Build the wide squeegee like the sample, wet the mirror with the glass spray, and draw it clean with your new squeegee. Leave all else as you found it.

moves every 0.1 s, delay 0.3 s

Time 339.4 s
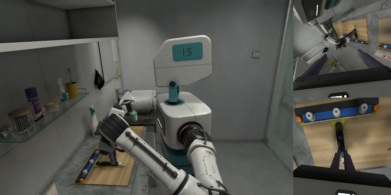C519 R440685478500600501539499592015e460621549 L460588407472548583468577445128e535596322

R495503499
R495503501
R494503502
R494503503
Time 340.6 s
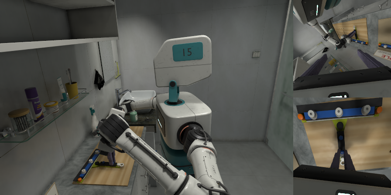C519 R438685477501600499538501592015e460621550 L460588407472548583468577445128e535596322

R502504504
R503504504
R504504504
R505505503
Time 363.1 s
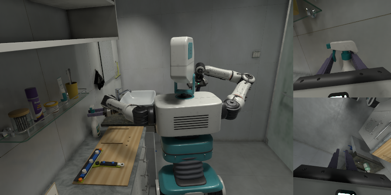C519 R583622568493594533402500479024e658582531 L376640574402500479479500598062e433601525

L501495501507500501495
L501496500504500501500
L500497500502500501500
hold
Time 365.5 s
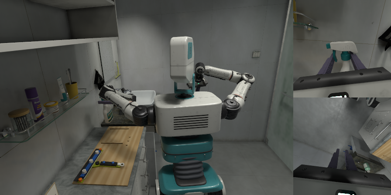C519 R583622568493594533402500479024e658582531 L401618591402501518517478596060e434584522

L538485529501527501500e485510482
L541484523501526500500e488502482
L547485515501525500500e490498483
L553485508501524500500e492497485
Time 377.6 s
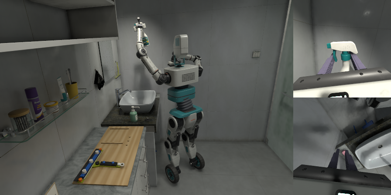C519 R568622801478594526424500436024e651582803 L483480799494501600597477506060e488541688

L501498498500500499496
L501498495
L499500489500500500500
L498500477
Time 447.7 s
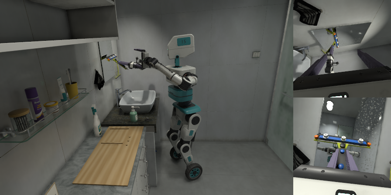C519 R418563751403477510511499599028e506588815 L474546663441489580506401491128e568593575

R501446513500500504500e506485500
R501446514500500504500e505485499
R500446515500500504500
R499447515500500504500
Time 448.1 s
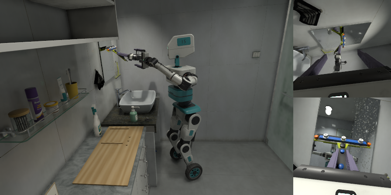C519 R419540757404473511511499599028e509584816 L474546663441489580506401491128e568593575

R499447516
R499447515501500504500
R499447515501500504500
R499447515500501504500e502478488
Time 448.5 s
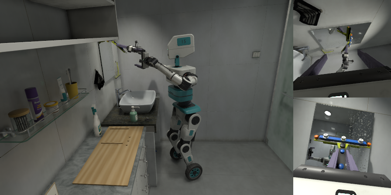C519 R418520763405470510511500599028e511578815 L474546663441489580506401491128e568593575

R499446515500501504500
R499447515500500504500
R496452513500500503500
R494458510500500503500
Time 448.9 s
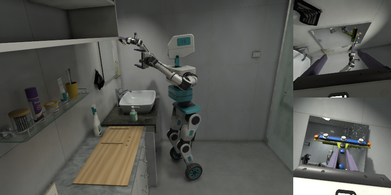C519 R417494771406466510511499599028e511570810 L474546663440489580506401491128e568593575

R493466505500500503500
R493474502500501503500
R494484500
R496492500
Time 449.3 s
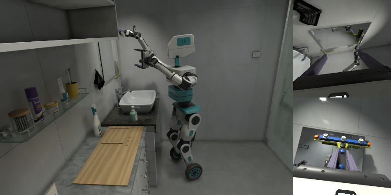C519 R415475776407464510511499599028e511560802 L474546663440489580506401491128e568593575

R499496500
R500498500
hold
hold
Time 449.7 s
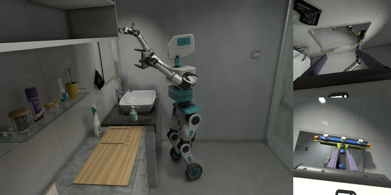C519 R413469776408462511512499599027e510555796 L474546663440489580506401491128e568593575

hold
hold
R501499500
hold
R501498500
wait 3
R500499500
R498499500
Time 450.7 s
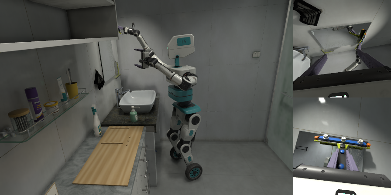C519 R413469776408462511512500599027e510555796 L474546663441489580506401491128e568593575

R494498500500499502500
R492498500
R492498500
R493498500
R495498500
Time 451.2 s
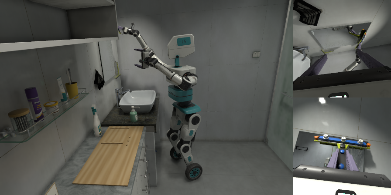C519 R411469777408461510511500599027e510555795 L474546663441489580506401491128e568593575

R496499500
R497501501500500501500
R497503501
R498508501
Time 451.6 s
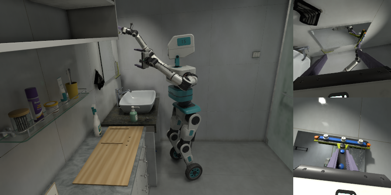C519 R409468777409461510511500599027e509555793 L474546663441489580506401491128e568593575

R499515501500500498500
R499518501
R499520500
R498521500499500498500
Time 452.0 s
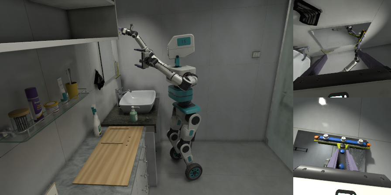C519 R408470777409459510511500599027e508557795 L474546663441489580506401491128e568593575

R499521500e503508512
R499522501500500498500e504508513
R499521501e502509511
R499521501500500498500e500510510
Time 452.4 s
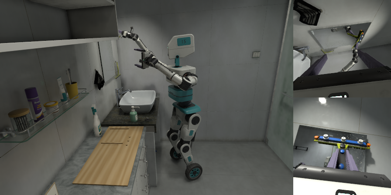C519 R409479777409461510511500599027e508562801 L474546663441489580506401491128e568593575

R499522500500500498500
R499522500500500498500
R498523500500500498500
R499524501500500498500
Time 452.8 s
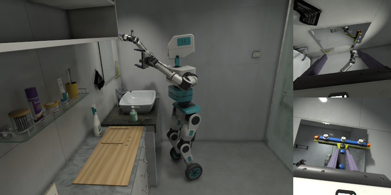C519 R409488777408462510511500599027e509566806 L474546663441489580506401491128e568593575

R499526501
R499526501500500497500
R499526500
R498526500
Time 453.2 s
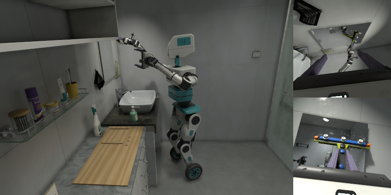C519 R409498777408463510511500599027e510572811 L474546663441489580506401491128e568593575

R498526501499500498500
R499527501
R499528500500500497500
R499528500500500497500
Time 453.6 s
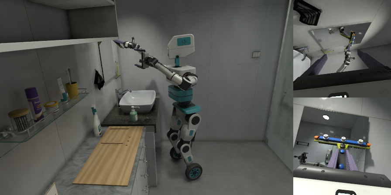C519 R409507777407464510511500599027e511578815 L474546663441489580506401491128e568593575

R498529501
R498530501500500497500
R498531501
R498531501499500497500
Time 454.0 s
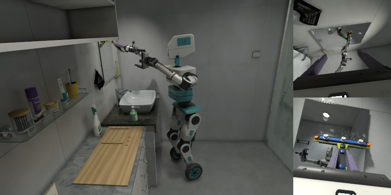C519 R410519777406466510511500599027e512583818 L474546663441489580506401491128e568593575

R498531500499500497500
R498532500
R498534501500500497500
R499534501500500496500
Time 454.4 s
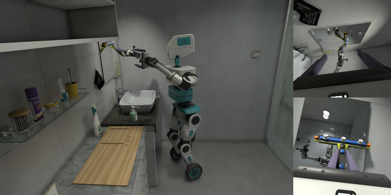C519 R410533777406468510511500599027e515589822 L474546663441489580506401491128e568593575

R499535501
R498536501499500497500
R498535501499500497500
R498535501500500496500
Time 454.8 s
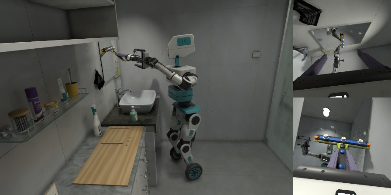C519 R411547777405470510511500599027e517594825 L474546663441489580506401491128e568593575

R498536501500500496500
R498537501499500496500
R498536501
R498536501499500496500
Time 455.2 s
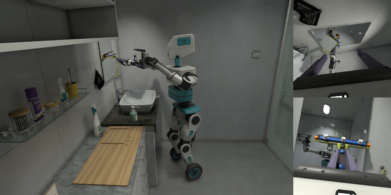C519 R411561777405472510511500599027e520598827 L474546663441489580506401491128e568593575

R498536501
R498537501500500496500
R498537501500500496500
R498536501499500496500
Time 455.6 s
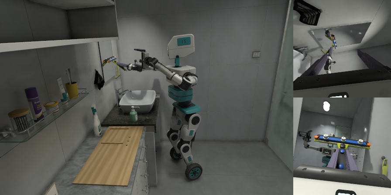C519 R411574777404473511511500599027e522600828 L474546663441489580506401491128e568593575

R498536501499500496500
R498536501499500496500
R498536501499500496500e499499499 Le500500501
R497536501500500496500
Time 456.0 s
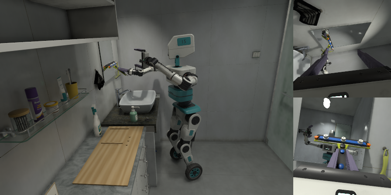C519 R412591777404475511511500599027e523603828 L474546663441489580506401491128e568593575

R497535501500500496500
R498538501499500495500
R498538501
R497537501499500496500
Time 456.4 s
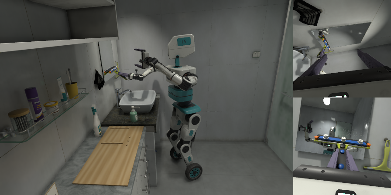C519 R412605777403477511511500599027e522603828 L474546663441489580506401491128e568593575

R497536501500500495500
R498534501
R497530501
R497521501499499496500
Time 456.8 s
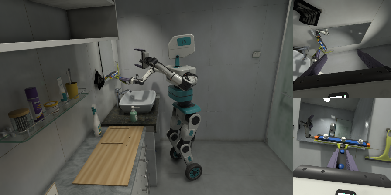C519 R413620776403479511511500599027e519605826 L474546663441489580506401491128e568593575

R497514501
R499508501
R501505501
R508498500
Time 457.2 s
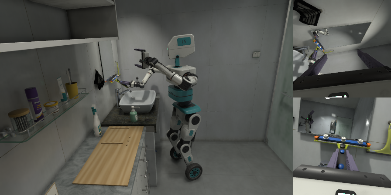C519 R413629776402481511511499599028e516607824 L474546663441489580506401491128e568593575

R516495499
R520494498
R519493498
R514493499
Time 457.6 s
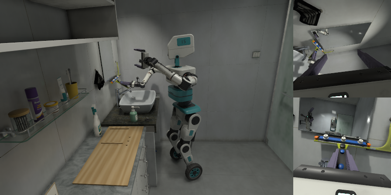C519 R414632777402485510510500599027e517607825 L473546663441489580506401491128e568593575

R509495500
R504497499
hold
hold
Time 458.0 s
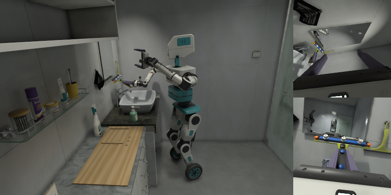C519 R422629776402485510510500599027e521607828 L474546663441489580506401491128e568593575

hold
R498495500500501502500
R495490500
R489483499
R486478498
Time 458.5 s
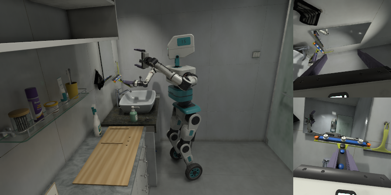C519 R423629776402485510510500599027e522607828 L474546663441489580506401491128e568593575

R485482498
R485488500
R487495501e493497497
R490499501e493496497
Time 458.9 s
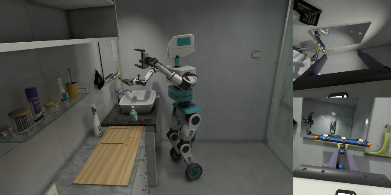C519 R417622775402484511511500599027e521606827 L474546663441489580506401491128e568593575

R494505500
R495509500
R496514500
R497518501499500497500
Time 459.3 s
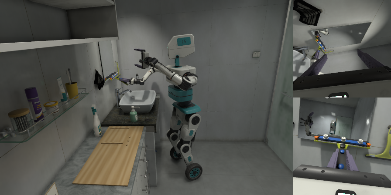C519 R413621776402483511511500599027e519605826 L474546663441489580506401491128e568593575

R497519501
R497519501500500496500
R497518501500500495500
R498515501
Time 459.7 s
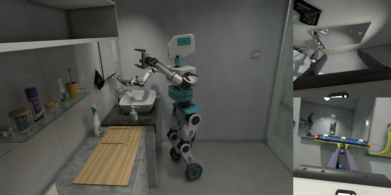C519 R412625775403480511511501599027e516605824 L474546663441489580506401491128e568593575

R501511500
R504506500
R510497499
R516488497
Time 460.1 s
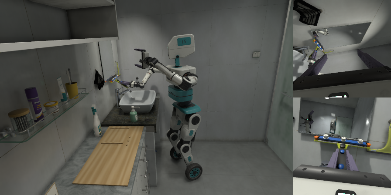C519 R413630775402482511511501599027e515607823 L474546663441489580506401491128e568593575

R513478495500500502500
R507469492500500503500
R502471484
R500479474
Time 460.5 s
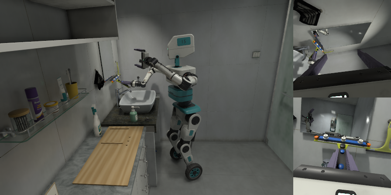C519 R417628774402485511511501599027e517606825 L474546663441489580506401491128e568593575

R497488464501500502500e470495479
R495495459e464495472
R495499457e465497467
R494500459500499501500
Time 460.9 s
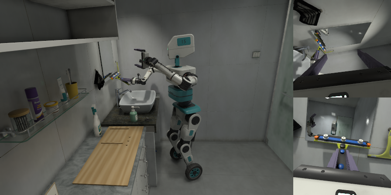C519 R418618766402484512512501599027e515605824 L474546663441489580506401491128e568593575

R492501468
R489503480
R488505490
R488505496
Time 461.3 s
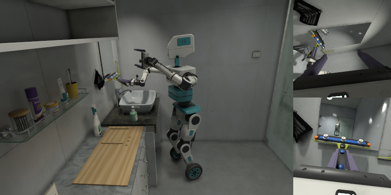C519 R415618748402483511511501599027e500603810 L474546663440489580506401491128e568593575

R490504500
R493504500500500500500
R495508501
R496513501
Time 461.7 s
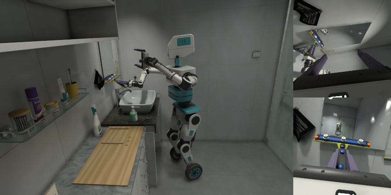C519 R409620744402483511511501599027e496605804 L474546663440489580506401491128e568593575

R496518501500500497500
R497519501500500496500
R497520501
R497518501
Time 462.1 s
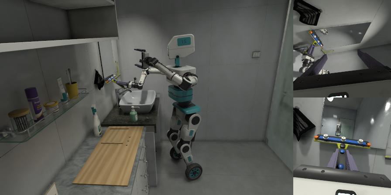C519 R409622744403480511511501599027e495606803 L474546663441489580506401491128e568593575

R497515501500500495500
R498510501
R504507501e501497502
R511505501e502496504
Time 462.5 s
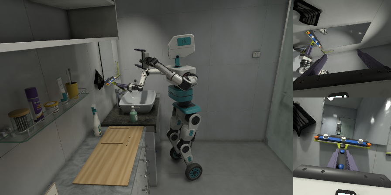C519 R409629744403480511511501599027e494609802 L474546663441489580506401491128e568593575

R518498499e502499503
R522498498e501501501
R517499498
R510500499
